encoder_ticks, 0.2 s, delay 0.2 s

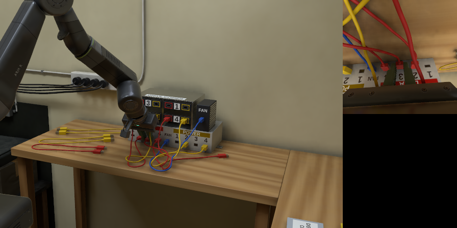R joints 35 44 84 45 23 -63, 570 -341 35, 62 -10 -78, 16 99 0, 16. Torso joints 360. Camera -705 -683 494, 94 19 -27, 21 -98 2
2447,2546,3002,2555,2309,1329,16,360

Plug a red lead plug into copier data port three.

2447,2560,2983,2595,2305,1294,0,360
